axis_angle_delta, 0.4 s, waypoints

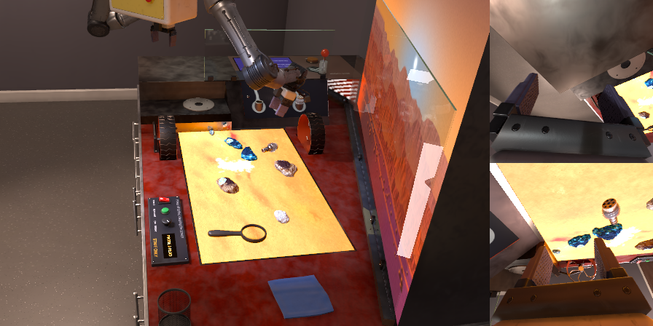R 266 -441 907, -30 26 -92, -65 -76 -1, 66. L 256 175 1077, 0 0 -100, 0 -100 0, 94. Base. Camera -1453 -1317 1757, 74 44 -50, 54 -84 6

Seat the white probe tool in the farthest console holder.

right position: -8.4 -4.9 -9.1; rotation: 0.06 0.14 0.99 23.0
left position: 0.0 0.0 0.0
base: 0.0 0.0 0.0
